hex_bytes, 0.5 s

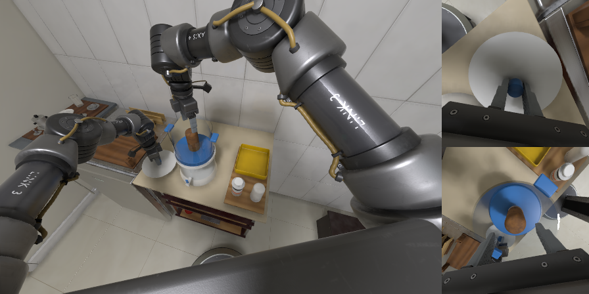R -124 390 450, 0 100 0, 55 0 -84, 76. L -341 673 468, 0 100 0, -47 0 88, 27. Base. Head -10 50. Camera 731, 0 77 64, 100 0 0

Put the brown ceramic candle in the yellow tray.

806800A498008008004F27FB7FE924800800800FFF800800800800800
